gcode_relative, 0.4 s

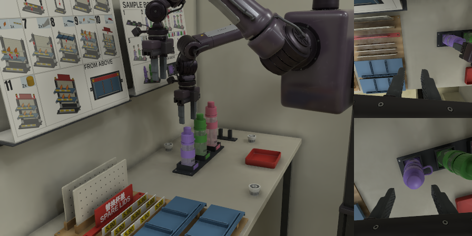R 552 11 220, 0 0 -100, 2 -100 0, 64. L 516 205 421, 0 0 -100, 4 -100 0, 28. Base. Camera -309 1111 632, 61 -74 -28, -77 -63 -3

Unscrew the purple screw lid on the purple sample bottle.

T1 G91 G1 X1.8 Y-1.3 Z-12.6
T2 G91 G1 X-0.2 Y-0.5 Z0.1
